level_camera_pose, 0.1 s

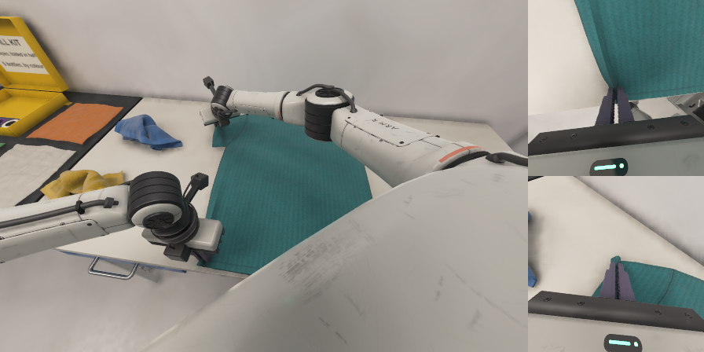R -191 473 654, -31 73 61, 89 0 46, 4. L -143 478 136, 0 100 1, 99 0 -14, 8. Base. Head -32 52. Camera 1293, 0 78 62, 100 0 0
R452618413469573561589500546004 L464620284500600501599500486008 B500500500 E500500

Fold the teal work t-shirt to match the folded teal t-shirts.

R454611414473574562591500540006 L465617284498600500599502486008 E501500
